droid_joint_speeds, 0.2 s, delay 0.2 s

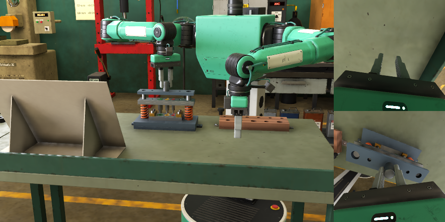R joints 98 33 -91 111 -83 90 25, 518 -89 174, 0 1 -100, 80 -60 0, 24. L joints 92 41 -98 76 93 -84 -32, 707 302 95, 0 0 -100, 92 39 0, 32. Torso joints 632. Base. Camera 1749 728 474, -80 -53 -27, -55 84 -2

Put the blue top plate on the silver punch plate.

[-0.07, 0.01, -0.04, 0.02, -0.09, -0.05, 0.01, 1.00, 0.00, 0.00, 0.00, 0.00, 0.00, 0.00, 0.00, 0.71, 0.000, 0.000, 0.000, 0.00]
